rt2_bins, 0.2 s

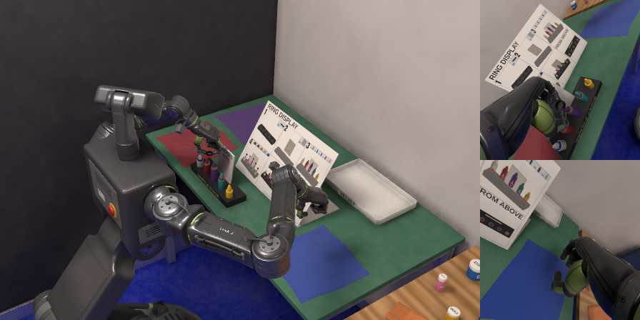R 474 -322 173, 3 -6 -100, 99 -15 3, 15, tips 17 25 106, 18 68 108, 6 44 74, -10 40 66, -21 39 59. L 396 156 157, 3 -1 -100, -79 61 -3, 8, tips 18 -30 106, 18 -62 108, 7 -45 64, -10 -42 57, -21 -41 52. Base. Camera -470 -1260 1347, 47 66 -59, 82 -57 1

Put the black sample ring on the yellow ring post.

0 128 128 128 128 128 128 215 128 128 128 128 128 128 128 128 128 128 128 128 128 128 128 127 101 125 128 128 128 255 128 128 128 128 128 128 128 128 128 128 128 128 128 128 128 128 128 128
